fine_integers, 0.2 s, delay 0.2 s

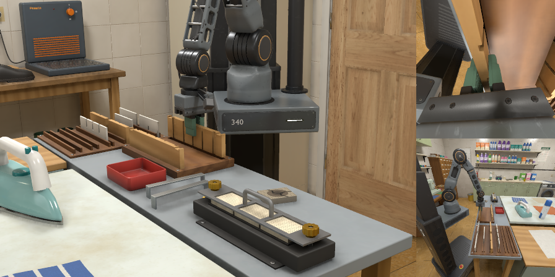R 287 -177 64, 0 -1 -100, 54 -84 1, 13. Base. Camera 1791 -193 460, -96 3 -27, 4 100 -2
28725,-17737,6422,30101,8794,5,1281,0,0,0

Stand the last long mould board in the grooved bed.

28724,-17765,5363,30008,8776,-118,0,24,0,3
